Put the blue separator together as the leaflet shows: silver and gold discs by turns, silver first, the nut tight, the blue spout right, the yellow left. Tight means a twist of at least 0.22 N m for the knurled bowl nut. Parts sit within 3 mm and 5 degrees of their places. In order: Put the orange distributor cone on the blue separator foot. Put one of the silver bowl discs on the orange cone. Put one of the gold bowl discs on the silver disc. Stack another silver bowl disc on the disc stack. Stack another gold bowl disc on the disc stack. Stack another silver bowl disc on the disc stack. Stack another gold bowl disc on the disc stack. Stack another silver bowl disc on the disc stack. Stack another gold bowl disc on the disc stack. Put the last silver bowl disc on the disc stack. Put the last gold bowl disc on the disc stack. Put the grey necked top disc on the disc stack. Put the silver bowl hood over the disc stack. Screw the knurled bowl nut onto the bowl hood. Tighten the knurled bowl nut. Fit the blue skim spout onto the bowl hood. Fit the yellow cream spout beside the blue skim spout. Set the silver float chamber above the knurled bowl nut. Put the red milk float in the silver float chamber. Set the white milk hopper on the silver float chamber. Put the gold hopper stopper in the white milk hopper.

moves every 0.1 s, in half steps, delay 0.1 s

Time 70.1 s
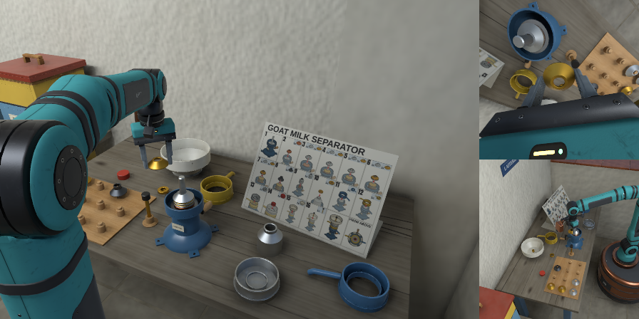C530 R443621464500600500407500464057

R594494432
R569516450
R544526470
R521526485
hold
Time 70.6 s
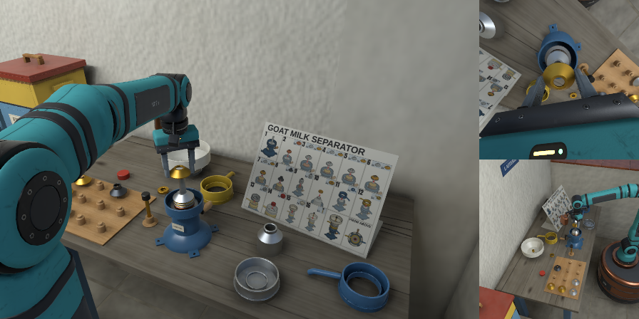C530 R458623454500600500407500464057

hold
hold
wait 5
R500510500
R498520499
R498528499
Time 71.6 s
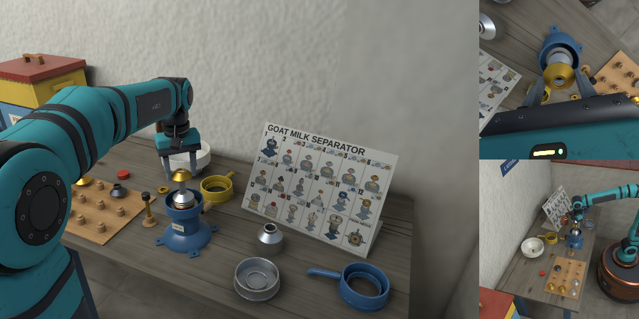C530 R459625453500600500407500464057

R499526497
R501530498
R501538498
R501550498
R501554498
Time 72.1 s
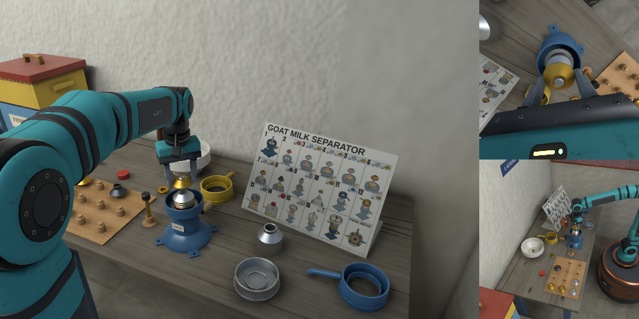C530 R459631453500600500407500464057

R501550498
R499538497
R499522497
R499508497
hold
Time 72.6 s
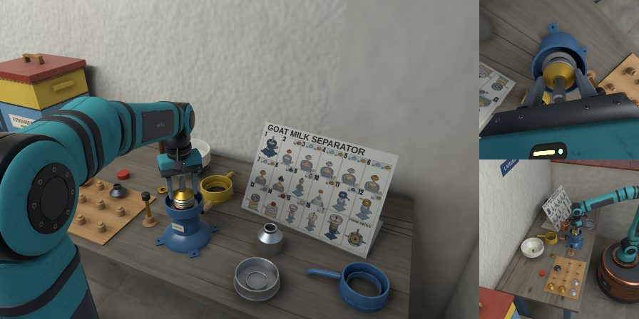C530 R459640453500600500407500464057

hold
R501498498502500501513
hold
hold
R501498498500500500500
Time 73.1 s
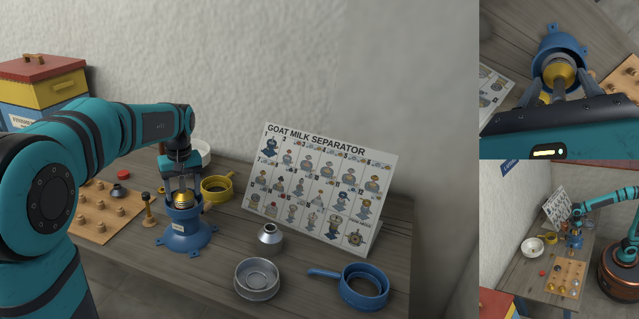C530 R459641453500600500407500464070

hold
hold
R499474497
R499450497
R499422497
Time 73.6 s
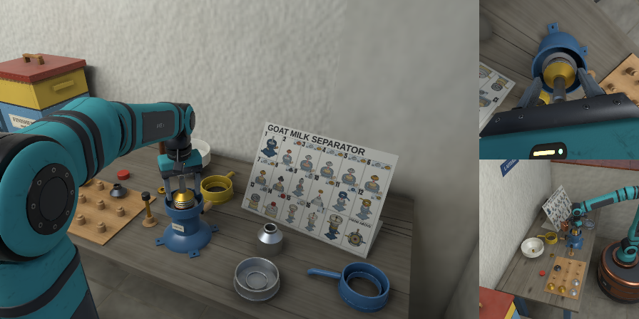C530 R459639453500600500407500464070

R496412499
R484412502
R465422506500500500504
R430440513
R399458520
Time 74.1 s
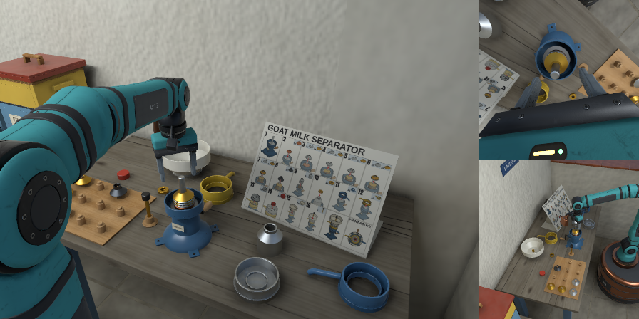C530 R455623454500600500407500464074

R376480524
R365496526
R360510526
R360518526
R362524527
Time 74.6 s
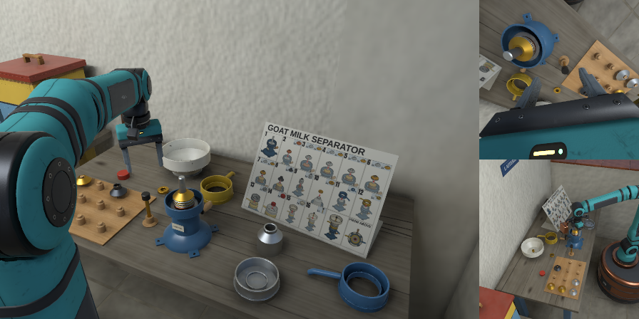C530 R430620459501600500407501464074

R363530525
R365536526
R365540526
R365544526
R367546527
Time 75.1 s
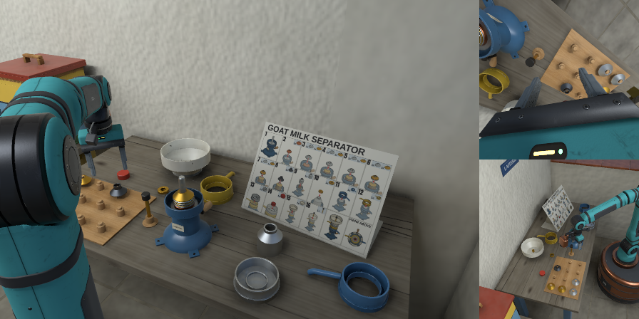C530 R400628465501600500407501464074

R368550525
R370554524
R373558523
R376564524
R381572524
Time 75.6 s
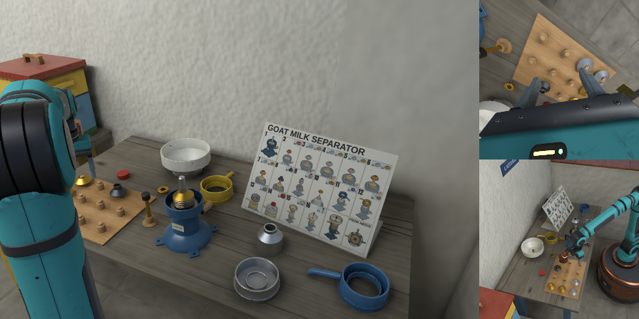C530 R373639470501600500407501464074

R388580522
R405588518
R426590514
R454582508
R477564504
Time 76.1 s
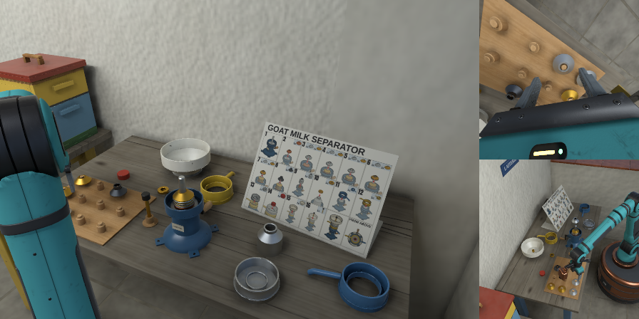C530 R356655474501600500407501464074

R492540499
R499518497
hold
hold
hold
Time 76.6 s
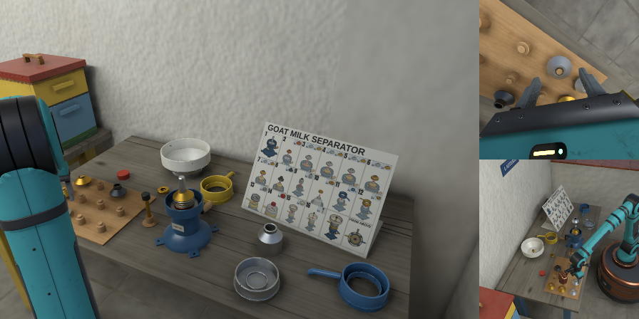C530 R354662474500600500407500464074

R501512498
R501528498
R501544498
R501548498
R501544498
R501536498
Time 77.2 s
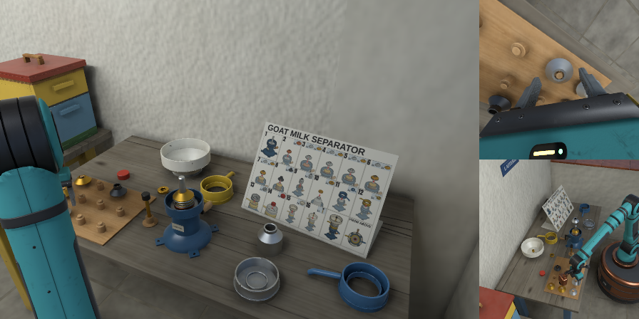C530 R354669474500600500407500464074

R501522498
hold
hold
R501498498500500500460
R501498498500500500460
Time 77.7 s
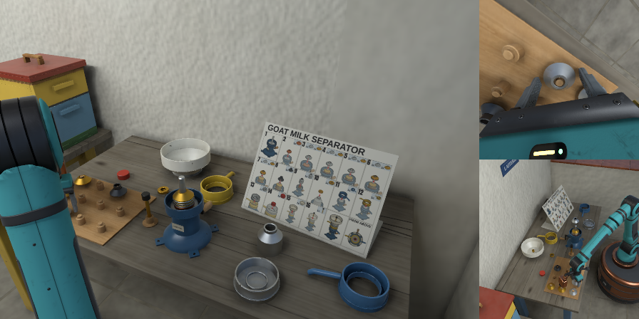C530 R354673474500600500407500464074

R501498498500500500460
R501498498500500500490
R501498498500500500490
R501496498500500500490
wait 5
R501478498
R501458498
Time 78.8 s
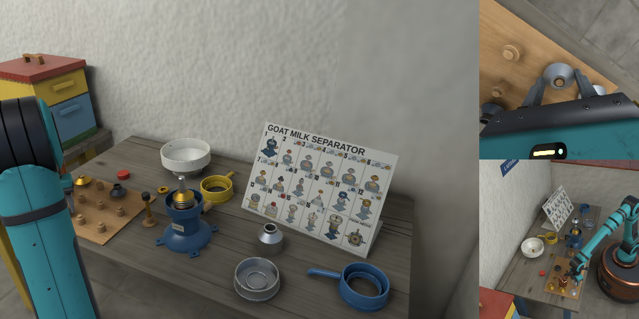C530 R354673474500600500407500464057

R510446497
R522442494
R550438488
R576432483
R599426477
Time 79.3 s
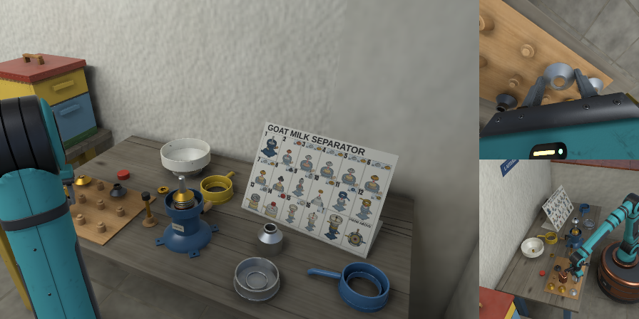C530 R360661473500600500407500464057

R612422473
R619424472
R621426471
R625428472
R625428472
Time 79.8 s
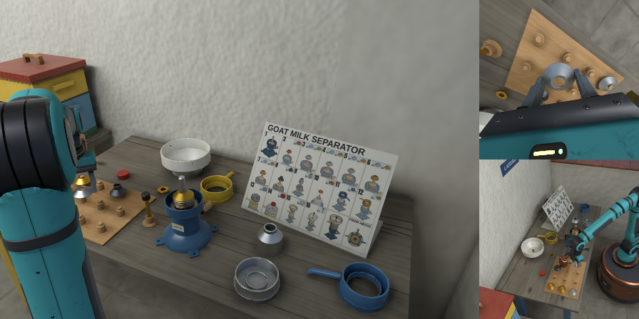C530 R381648469499600500407500464057

R627430473
R628432471
R628434471
R630436470
R630438470
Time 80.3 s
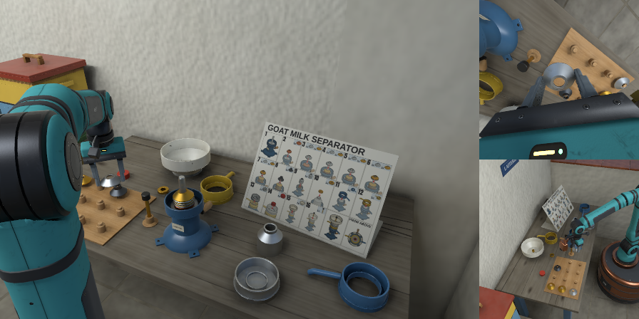C530 R409633463499600500407499464057

R632440471
R632444471
R634446471
R637452470
R637460470
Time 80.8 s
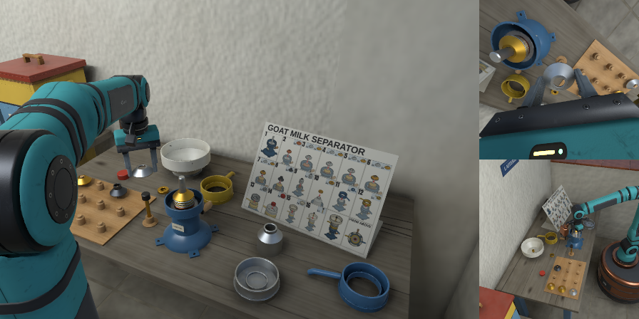C530 R436622458499600500407499464057

R630478472
R615496475
R585516480
R555528487
R526524493
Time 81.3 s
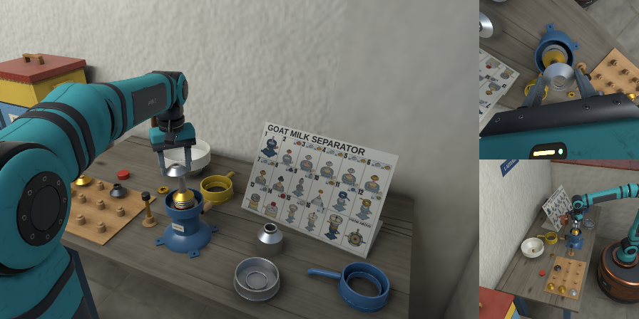C530 R456621454499600500407499464057

hold
hold
hold
hold
R501510498
R501520498
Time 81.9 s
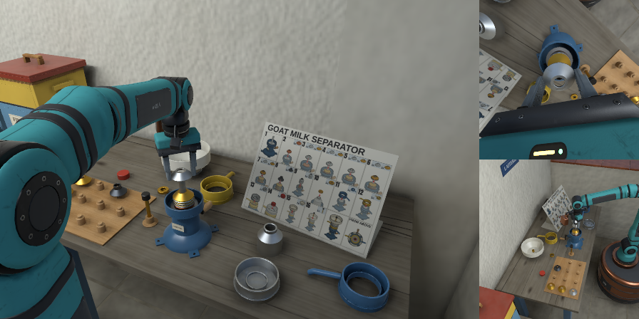C530 R459624453500600500407500464057

R501526498
R499526497
R499528497
R499534497
R501544498
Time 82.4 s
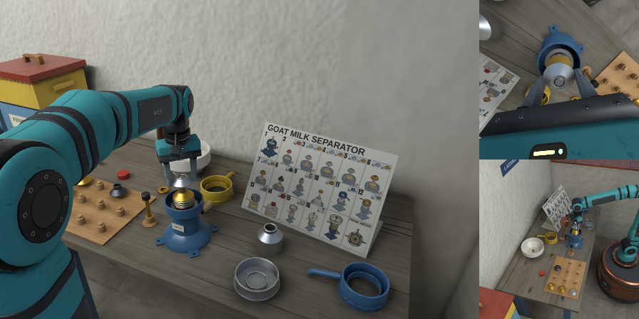C530 R459629453500600500407500464057

R501552498
R501548498
R499538497
hold
R499508497
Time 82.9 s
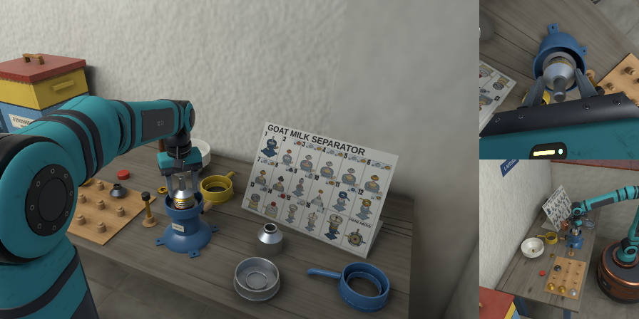C530 R459639453500600500407500464057

hold
hold
hold
R501498498500500500513
hold
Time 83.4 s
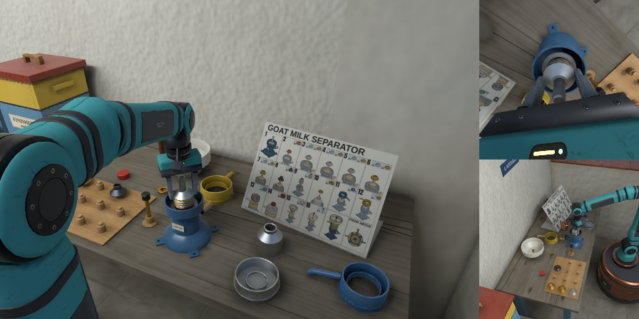C530 R459639453500600500407500464058

hold
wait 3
R501474498
R499448497
R498422499
R496412500
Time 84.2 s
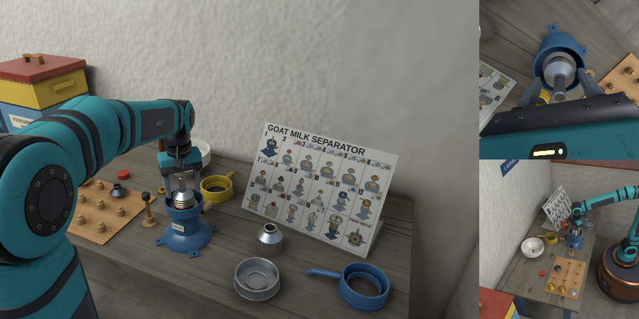C530 R459635453500600500407500464070

R479416509
R456430519500500500504
R420452533
R394474544
R376492552
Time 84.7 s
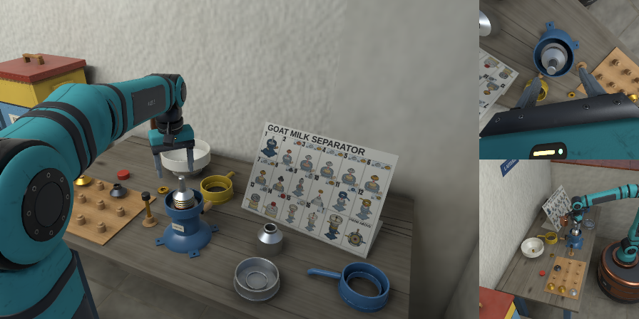C530 R453622456500600500407500464074

R368504555
R366514557
R366522557
R368526557
R368530555
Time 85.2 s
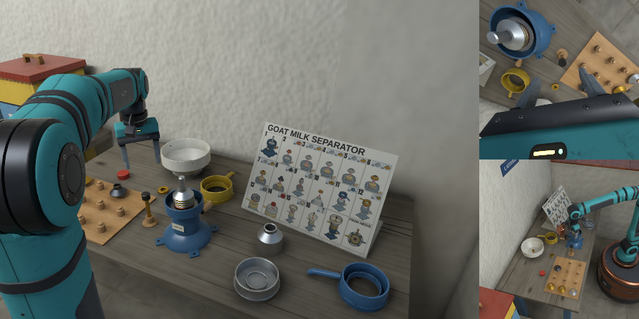C530 R427622467501600500407501464074

R368534555
R369536554
R371540554
R371542554
R373544555
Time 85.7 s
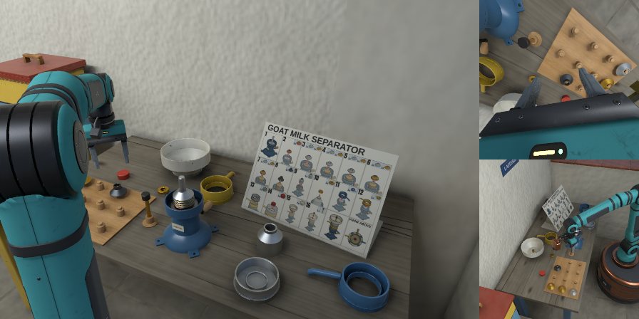C530 R397630479501600500407501464074

R373546555
R374548553
R374550553
R376552552
R378556553
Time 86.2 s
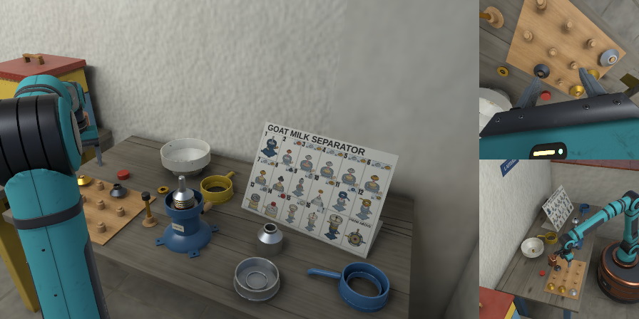C530 R374639489501600500407501464074

R379560551
R384564549
R401566543
R423566532
R454560518
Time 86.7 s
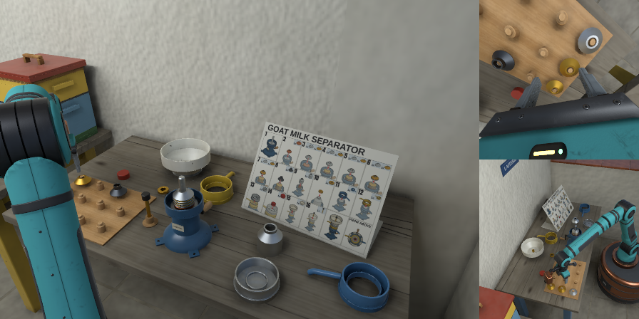C530 R350652500501600500407501464074

R477550508
R493532502
hold
hold
hold
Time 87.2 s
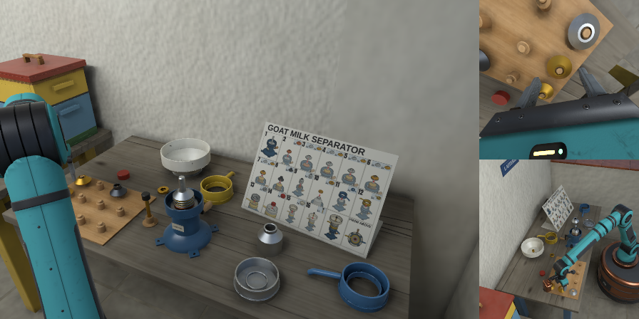C530 R344662503500600500407500464074

hold
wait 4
R501512496
R501528496
R501542498
R501546498
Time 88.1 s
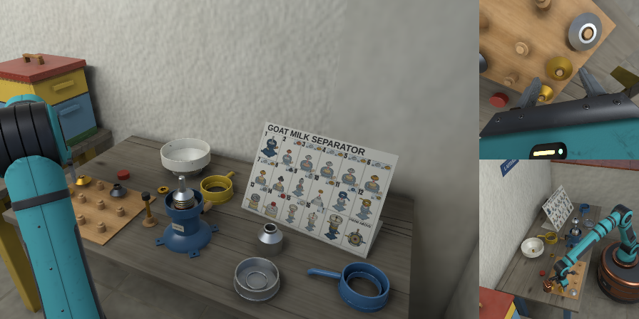C530 R344665502500600500407500464074

R501544498
R501536498
R501524498
hold
hold
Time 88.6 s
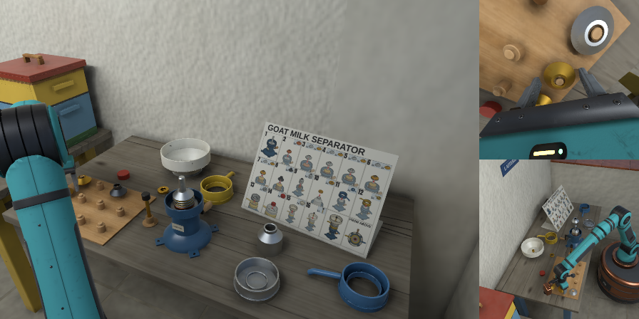C530 R344673502500600500407500464074

R501496498502500501460
R501496498500500500460
R501496498500500500460
R501496498500500500490
R501496498500500500490
R501496498500500500490
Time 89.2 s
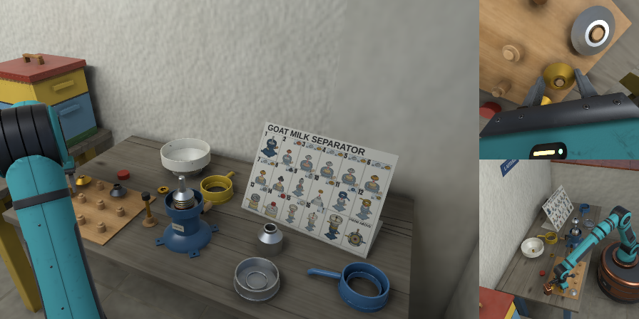C530 R344673502500600500407500464057

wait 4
R501476498
R503456497
R511444494
R525444486
R551442475
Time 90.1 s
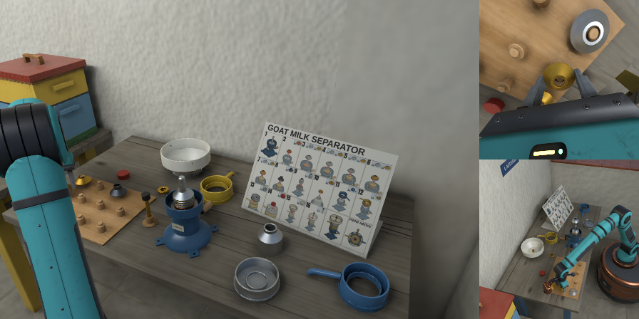C530 R345667502500600500407500464057

R577434464
R600428454
R615426449
R620430446
R623430445
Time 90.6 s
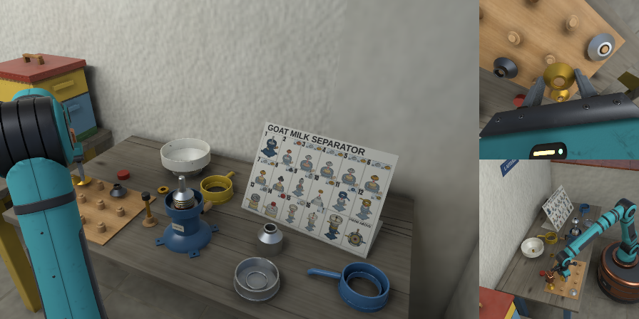C530 R359656496500600500407500464057

R622432443
R623434443
R623436443
R625438444
R626440442
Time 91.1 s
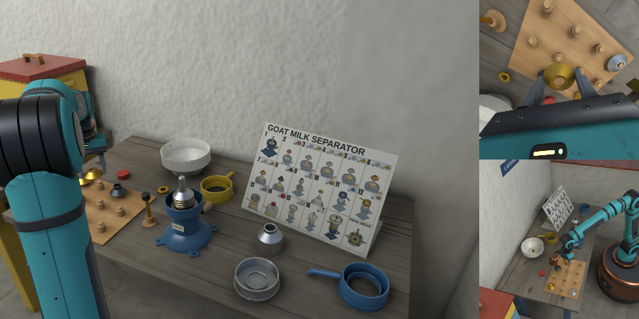C530 R387641484500600500407500464057

R626440442
R626442442
R628442443
R629446441
R629446441
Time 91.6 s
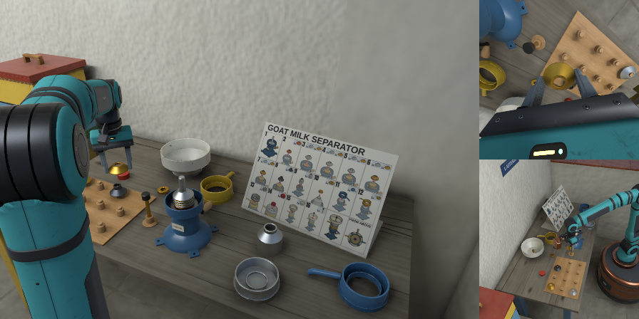C530 R410631474500600500407500464057

R629450441
R631454440
R633460441
R633466441
R628482443
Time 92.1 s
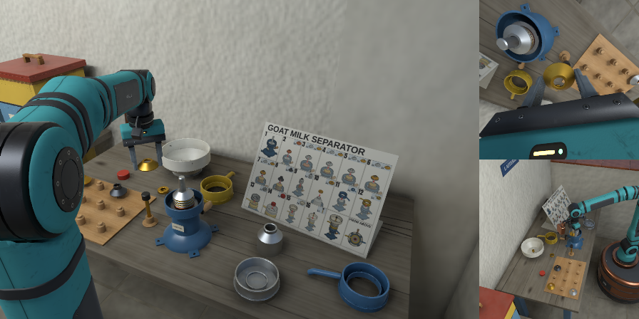C530 R436622463500600500407500464057

R616498447
R586516461
R557528475
R529526488
hold
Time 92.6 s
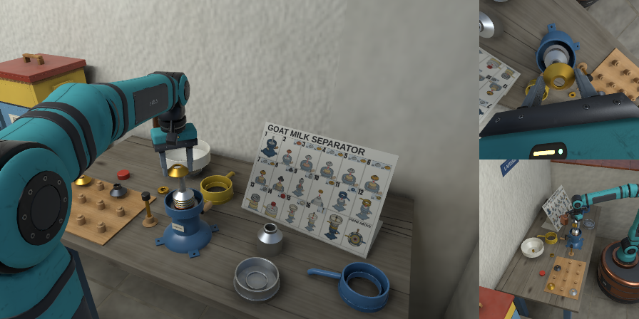C530 R458622453500600500407500464057

hold
hold
hold
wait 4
R498510499
R498520499
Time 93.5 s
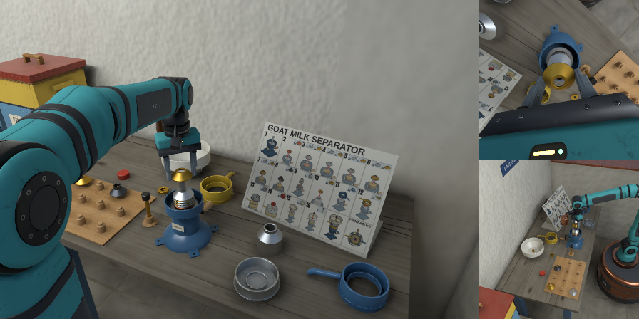C530 R459624453500600500407500464057

R498526499
R499524497
R499524497
R499530497
R501540498
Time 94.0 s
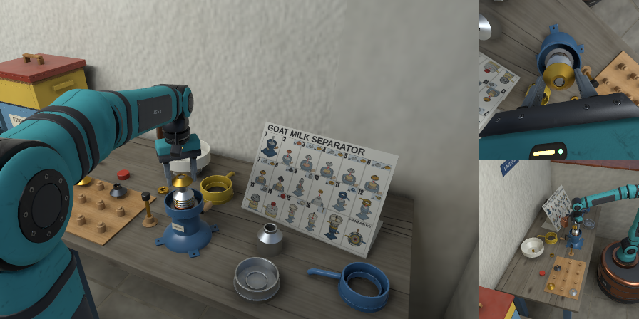C530 R458630453500600500407500464057

R501548498
R501544498
R501534498
R501518498
R501508498502500501500
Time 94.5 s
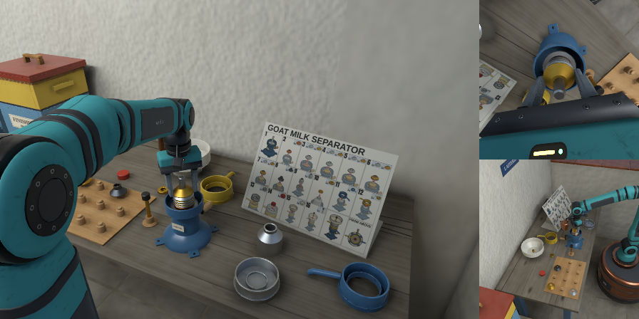C530 R459638453500600500407500464057

hold
hold
R499498497
hold
R499498497500500500513
hold
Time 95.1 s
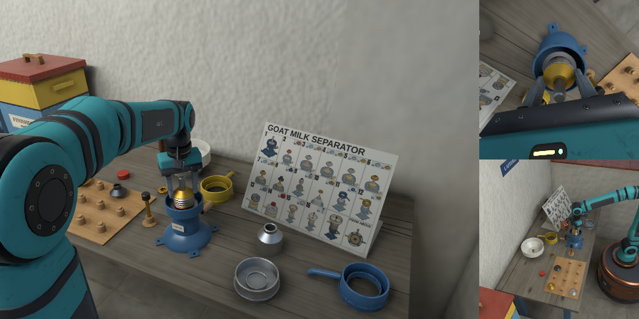C530 R459639453500600500407500464066

hold
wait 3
R501474498
R501448498
R498422499
R494412500
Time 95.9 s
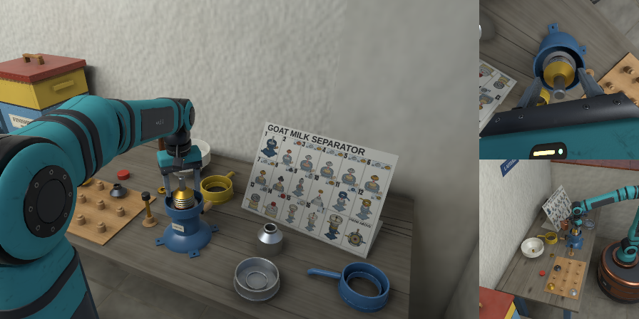C530 R459634453500600500407500464070

R470418505
R443430514500500500504
R408450521
R381470528
R365488531
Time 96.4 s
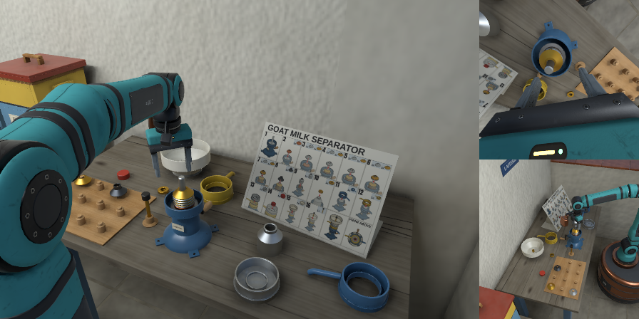C530 R451621455500600500407500464074

R360500533
R358508534
R358514534
R358520534
R358524534
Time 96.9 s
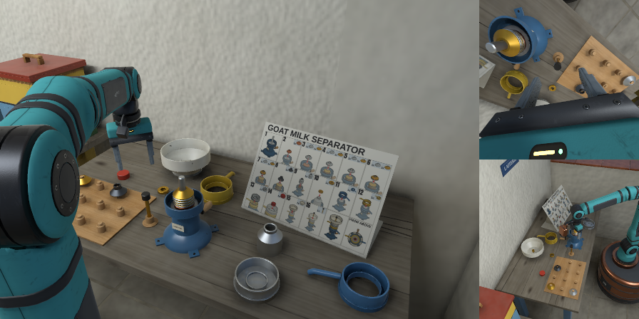C530 R423620462501600500407501464074

R360528533
R360532533
R361534531
R362536534
R363540532
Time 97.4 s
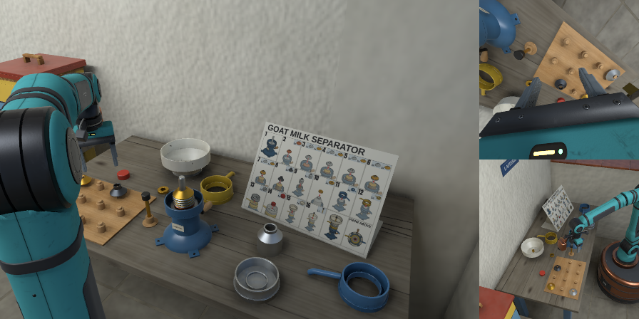C530 R392627469501600500407501464074

R365544532
R365548532
R365550532
R367554531
R370558530
